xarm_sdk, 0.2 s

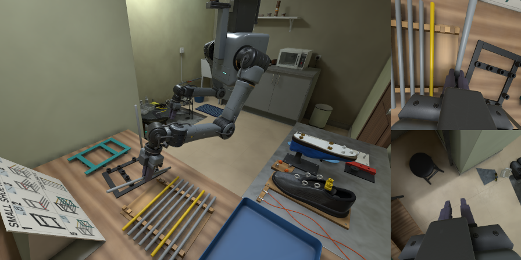R 353 -207 45, 29 0 -96, 21 -98 6, 24. L 589 410 86, 29 10 -95, 51 -86 7, 10. Base. Camera 585 985 644, -29 -81 -51, -95 32 3
right.set_servo_cartesian([352.5, -207.1, 45.3, 176.2, -16.7, 13.3])
right.set_gripper_position(217)
left.set_servo_cartesian([588.8, 409.6, 86.0, 175.8, -17.2, 32.2])
left.set_gripper_position(91)
base.move(0.0, 0.0, 0.0)

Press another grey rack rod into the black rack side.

right.set_servo_cartesian([352.5, -206.9, 45.4, 176.2, -16.7, 13.3])
left.set_servo_cartesian([592.2, 385.8, 110.4, 173.7, -25.5, 29.5])
left.set_gripper_position(2)
base.move(-0.1, 0.2, 0.0)
